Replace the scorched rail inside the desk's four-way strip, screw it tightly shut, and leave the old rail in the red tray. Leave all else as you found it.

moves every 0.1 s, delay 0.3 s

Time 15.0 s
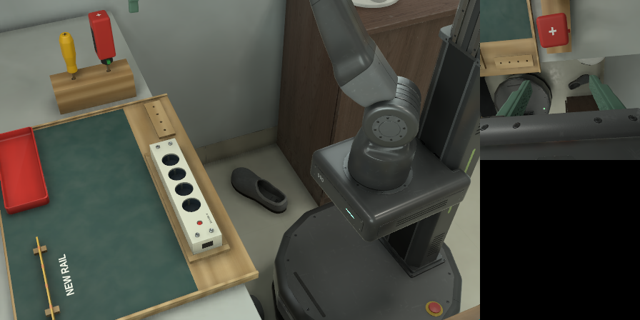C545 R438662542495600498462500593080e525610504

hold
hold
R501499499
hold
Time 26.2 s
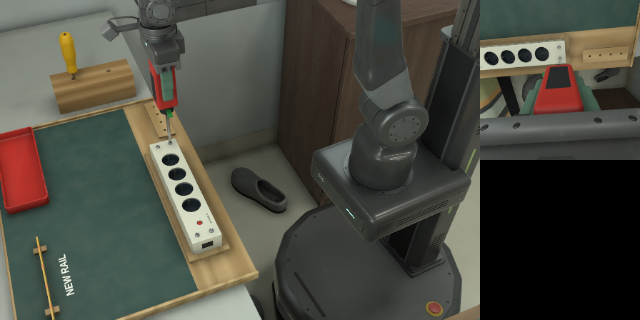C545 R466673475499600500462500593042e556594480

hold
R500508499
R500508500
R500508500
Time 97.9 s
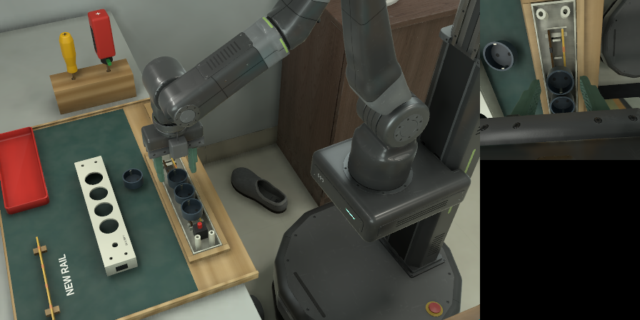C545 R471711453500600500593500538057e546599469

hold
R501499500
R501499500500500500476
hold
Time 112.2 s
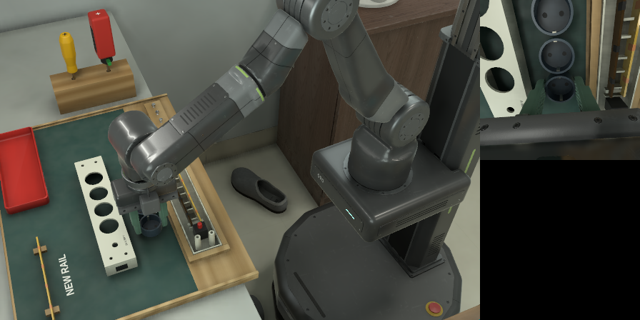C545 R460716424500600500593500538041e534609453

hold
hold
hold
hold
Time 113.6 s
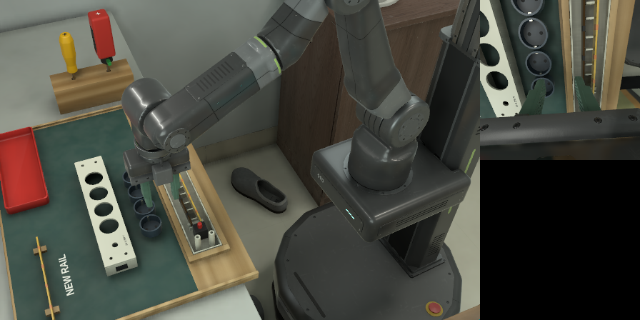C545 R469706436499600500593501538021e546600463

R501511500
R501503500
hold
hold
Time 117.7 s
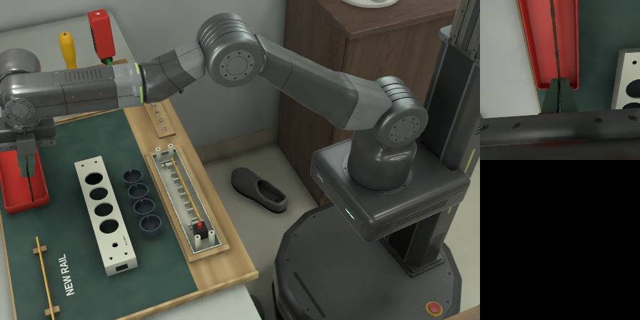C545 R397704447483598493591519537003e500639462

R492502513
R485505522
R482509528
R485518523
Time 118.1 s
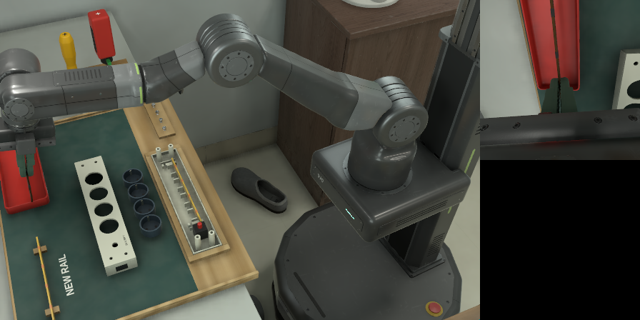C545 R396704449482598493591519537003e498641463

R492524514
R497523505
R500517502
R501508500
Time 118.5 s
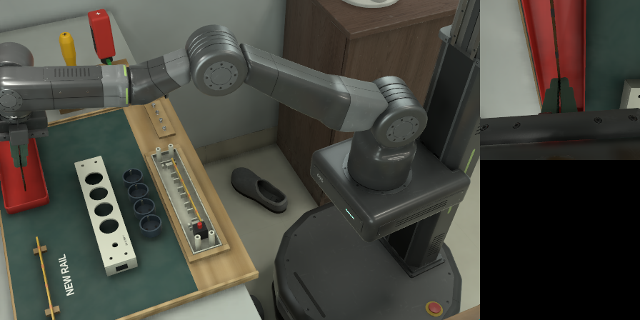C545 R389710459483598493591519537003e492650467

R501501499500500500512
R502499499
hold
hold
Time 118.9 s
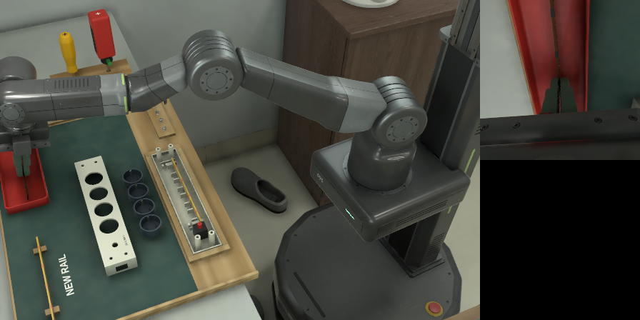C545 R388716460482598493591519537003e491651467

hold
hold
hold
hold
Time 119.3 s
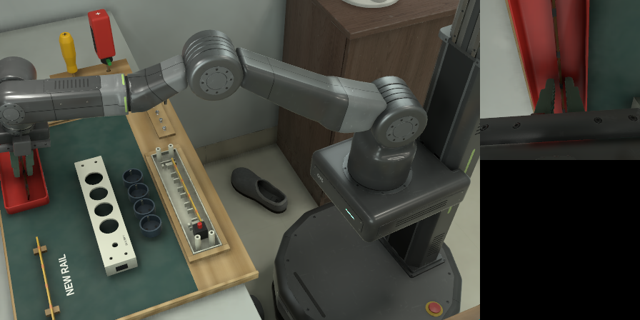C545 R389716460483598493591519537015e491651467

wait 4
R503491500
R505481500
R508470498
R511466493500500500504
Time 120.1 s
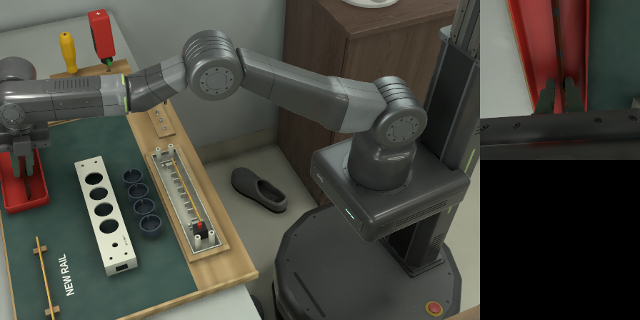C545 R389716460483598493591519537015e491651467

R516474477500500499500
R520488461501500498500
R522498448502500497500
R523500443501500497500
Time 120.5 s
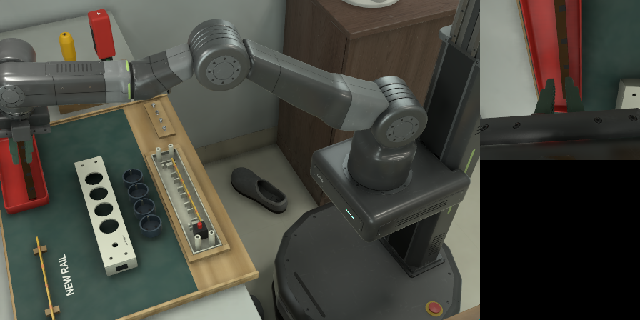C545 R392704458483598493591519537015e494645467

R525502441501500497500
R525501441501500497500
R525502440501500497500
R524503442501500497500
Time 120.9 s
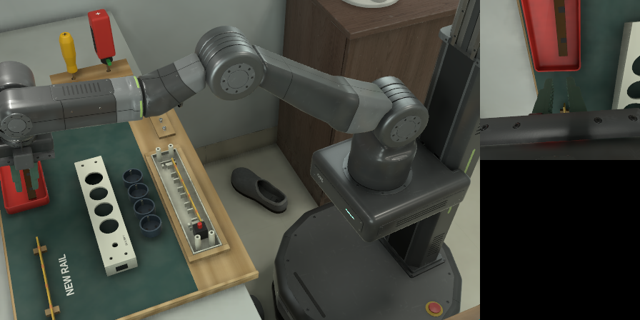C545 R401703435487599495592514537019e499642457

R520506451501500497500
R515510462501500498500
R509514478
R504514491500500499500
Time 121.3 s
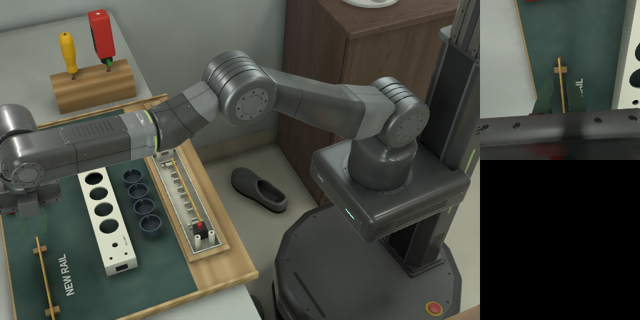C545 R411705409491600497592509538019e503646443

R501509499
hold
hold
R501499501
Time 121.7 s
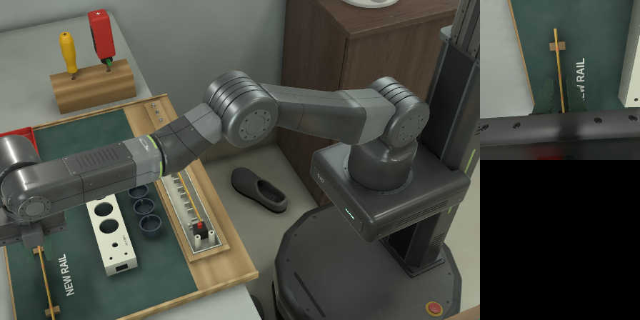C545 R414711400494600498592507537019e504652436

R501501501
R500506501
R500511501
R500515501
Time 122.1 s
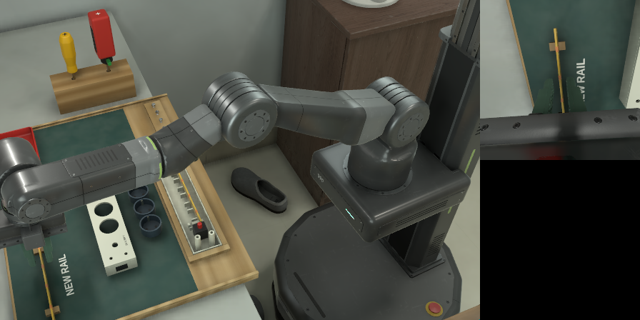C545 R414711401494600498592507537019e504652436

R500513500
R500508500
hold
hold
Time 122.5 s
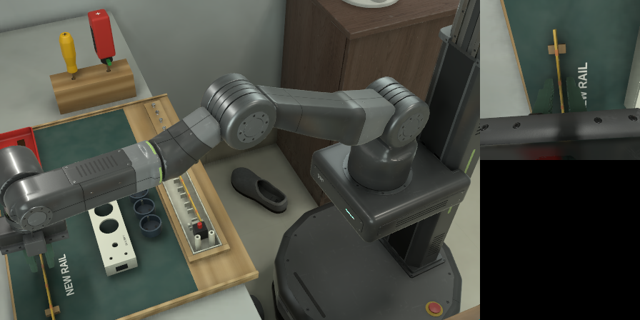C545 R413716401494600498592507538019e503652436

R501499501500500500482
hold
hold
hold
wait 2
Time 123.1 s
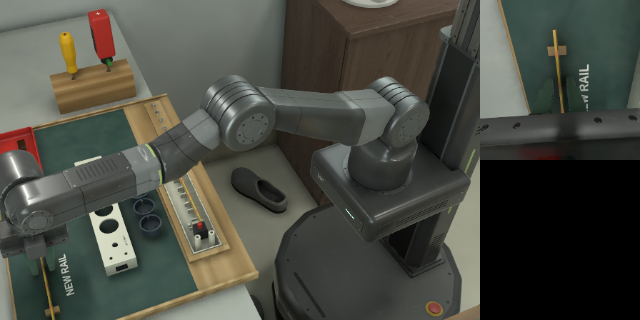C545 R413718401494600498592507538019e503653436

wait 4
R500499501
hold
hold
R501490501
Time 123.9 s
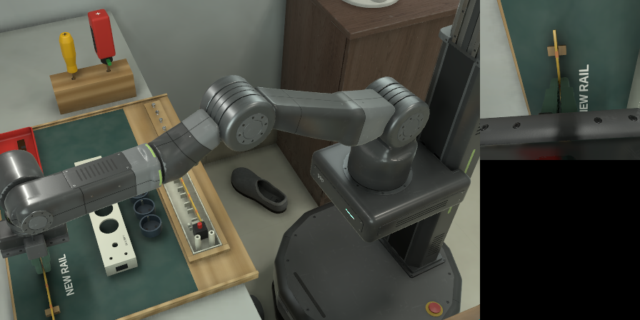C545 R413718401494600498592507538003e503653436

R502480502
R506469505
R512464510
R522473520
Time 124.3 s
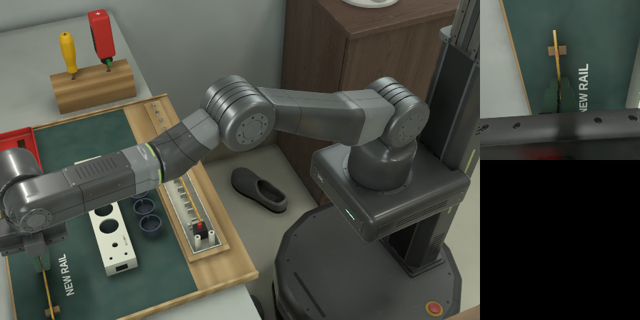C545 R413714401494600498592507538003e503652436

R532488529500500499500
R540496537500500498500
R546498543501500498500
R549500546501500498500
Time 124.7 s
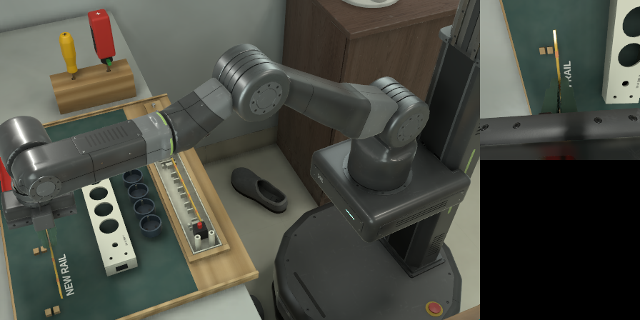C545 R420704407494600498592507538003e508640440

R550501546501500498500
R550501546501500498500
R549500546501500497500
R548500544
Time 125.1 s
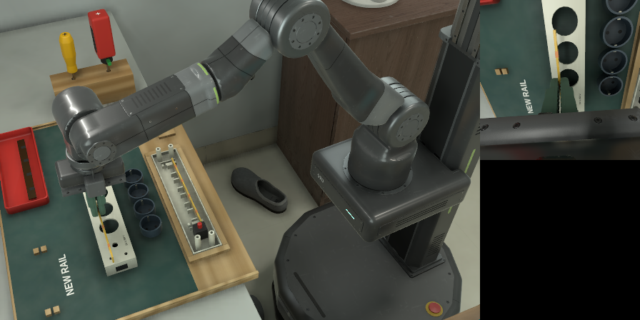C545 R442704427496600498592505538003e528613455

R545501542502500498500
R535505533
R522511520501500498500
R511515510
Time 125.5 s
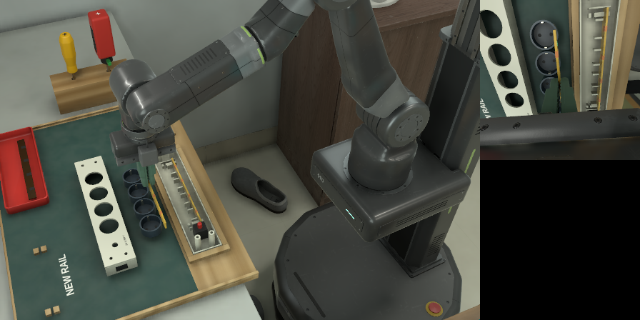C545 R461704444498600499593502538003e539603464

R504514504
R501512501
R500511499
R501507500
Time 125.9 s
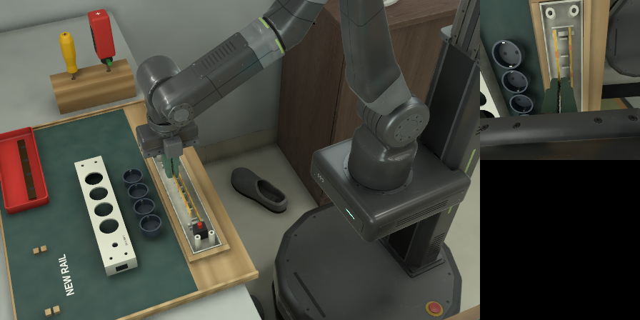C545 R469710452500600500593500538003e545600468

hold
R501500500
hold
hold
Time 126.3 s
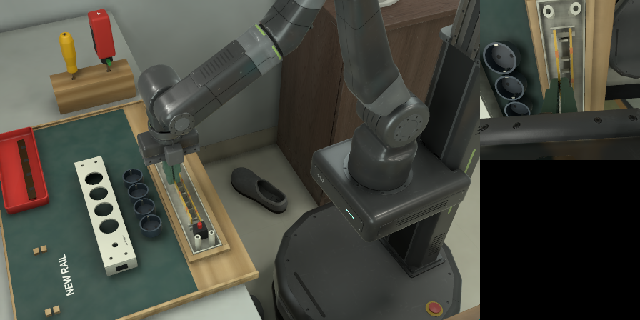C545 R469713452500600500593500538003e543600468

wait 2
R501500501
R501501501
R501503500
R501503500
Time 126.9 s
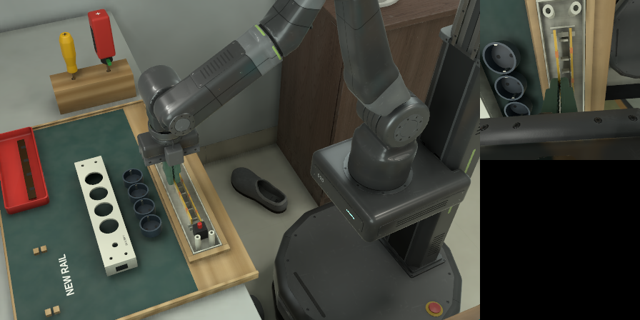C545 R469713452500600500593500538003e543601467

R501503500
R501503501
R501504500
R501504500
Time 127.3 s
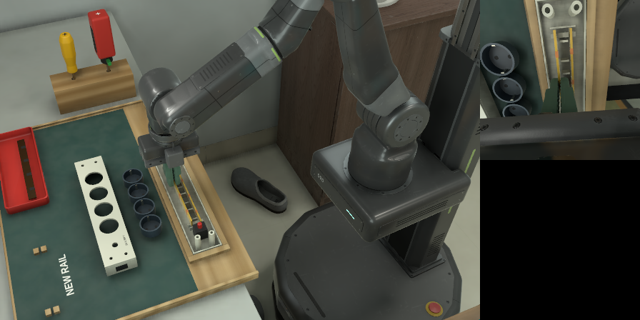C545 R469715452500600500593500538003e542601467

R500503500
R500503501
hold
R501499500
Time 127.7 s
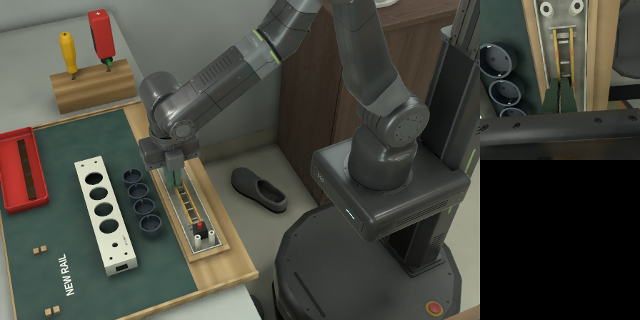C545 R469717452500600500593500538003e541601467

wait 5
R501499501500500500510
R501499501500500501507
hold
R501499500500500500500
hold
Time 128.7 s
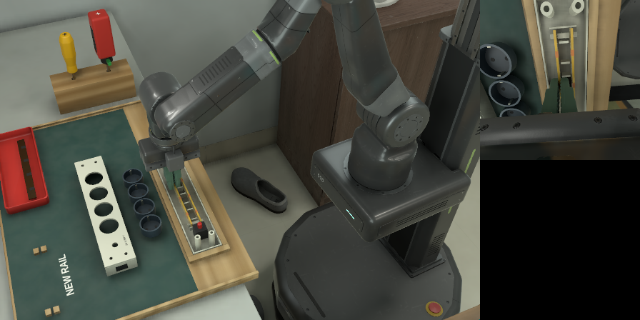C545 R469717452500600500593500538003e541601467

R501494500
R501486501
R498477501
R493470501500500500540
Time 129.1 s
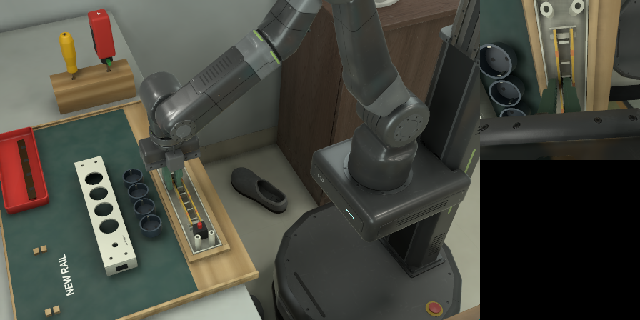C545 R469717452500600500593500538009e542601467

R479475503500500500540
R463487506500500500540
R456499507500500500540
R460506506500500500527
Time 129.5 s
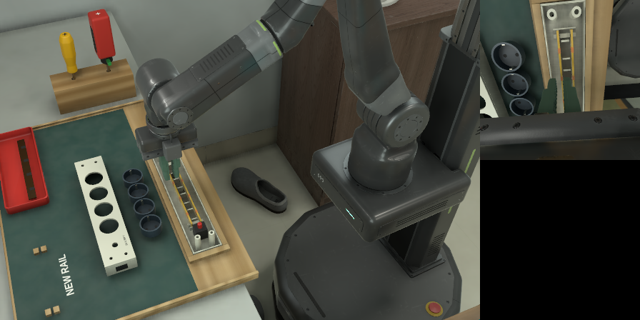C545 R467706452500600500593500538009e543600469

R474511505
R488515502
R497511501
hold
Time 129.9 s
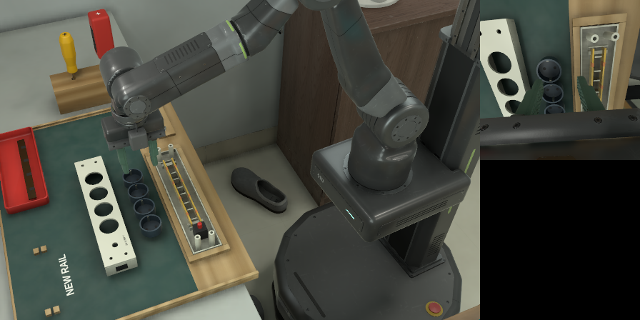C545 R449707455500600500593500538054e530607467

hold
hold
hold
hold
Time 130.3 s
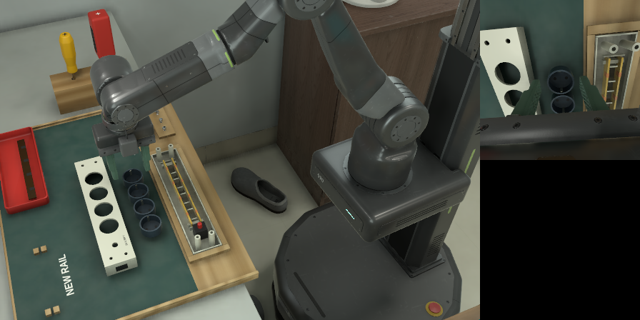C545 R447710455500600500593500538056e529608467

R501505499
R501511499
R501514499
R501513500
R501508500
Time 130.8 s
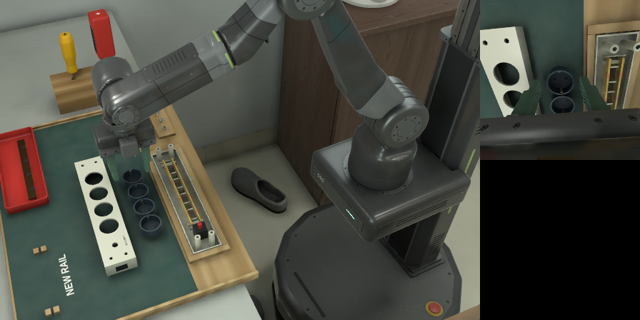C545 R447713455500600500593500538056e528609467

hold
hold
R501499500500500500477
R501499500
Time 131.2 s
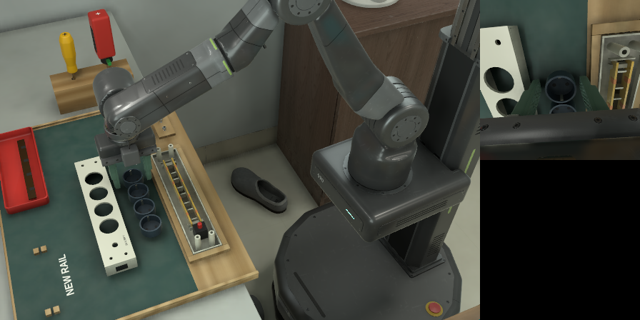C545 R448717455500600500593500538056e526610466

hold
hold
hold
hold
hold
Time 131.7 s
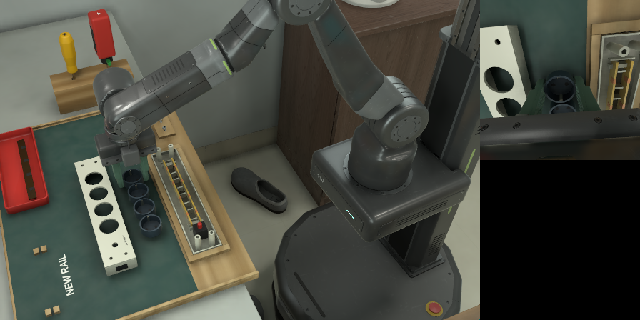C545 R448717455500600500593500538041e526610466

hold
R501492500
R501484500
R501478500
R503477501
R511479505
R522483510
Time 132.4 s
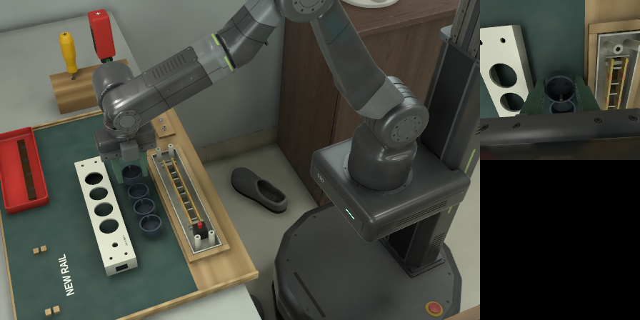C545 R448711455500600500593500538041e529609467

R534489515
R541495518
R535502515
R523507510
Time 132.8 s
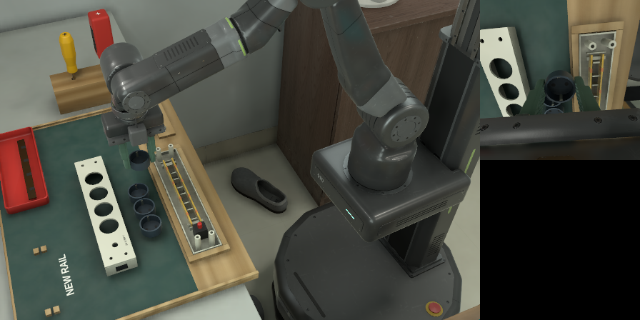C545 R456704459500600500593500538041e538602470

R511509504
R504508501
R501508500
R500507500
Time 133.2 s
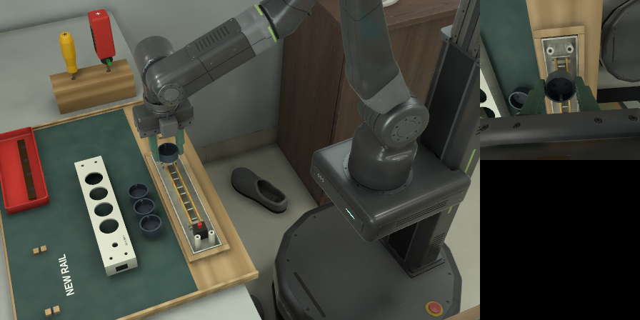C545 R467706463500600500593500538041e545599473

R500507500
R501506500
R501503500
hold
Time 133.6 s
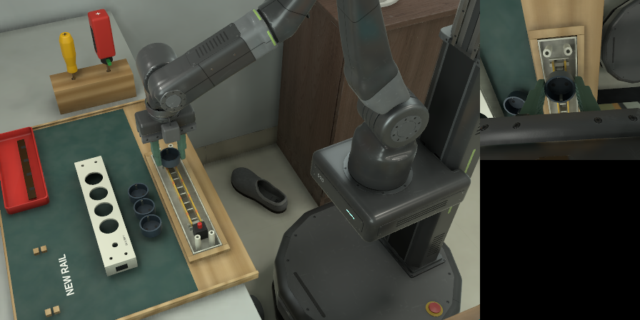C545 R467710463500600500593500538041e544599473

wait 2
R501500501
R502501501
R502502501
R501503500
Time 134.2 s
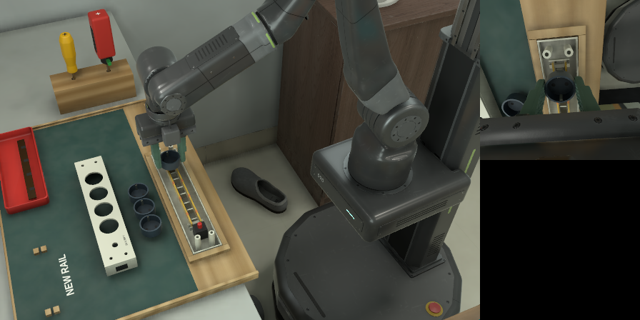C545 R467711463500600500593500538041e543600472

R500504500
R501505500
R501505500
R501504500
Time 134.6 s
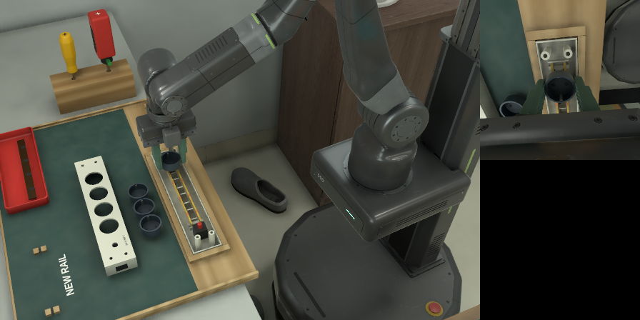C545 R467712463500600500593500538041e542600472

R501502500
hold
hold
R501499500
